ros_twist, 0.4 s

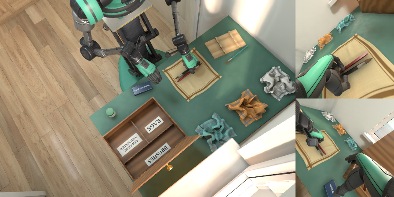R 393 -117 966, 1 0 -100, 94 35 1, 96, tips 15 -12 123, 21 106 124, 4 106 125, -13 107 122, -28 104 102. L 447 110 809, 0 1 -100, -100 -1 0, 7, tips 17 -31 106, 18 -61 108, 7 -45 64, -10 -42 57, -21 -41 52. Base. Camera 946 -360 2203, -34 11 -93, 59 80 -12

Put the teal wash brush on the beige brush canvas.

right_twist: {linear: {x: 0.000, y: 0.000, z: 0.000}, angular: {x: 0.00, y: 0.00, z: 0.00}}
right_gripper: {position: 0.096}
right_thumb: {thumb_x: 0.000, thumb_y: 0.000, thumb_z: 0.000}
right_index: {index_x: 0.000, index_y: 0.000, index_z: 0.000}
right_middle: {middle_x: 0.000, middle_y: 0.000, middle_z: 0.000}
right_ring: {ring_x: 0.000, ring_y: 0.000, ring_z: 0.000}
right_little: {little_x: 0.000, little_y: 0.000, little_z: 0.000}
left_twist: {linear: {x: -0.001, y: 0.000, z: 0.055}, angular: {x: 0.00, y: 0.00, z: 0.00}}
left_gripper: {position: 0.006}
left_thumb: {thumb_x: 0.000, thumb_y: -0.003, thumb_z: 0.000}
left_index: {index_x: 0.000, index_y: 0.001, index_z: -0.003}
left_middle: {middle_x: 0.000, middle_y: 0.003, middle_z: 0.015}
left_ring: {ring_x: 0.000, ring_y: 0.006, ring_z: 0.008}
left_little: {little_x: -0.001, little_y: 0.000, little_z: 0.008}
cmd_vel: {linear: {x: 0.000, y: 0.000}, angular: {z: 0.000}}
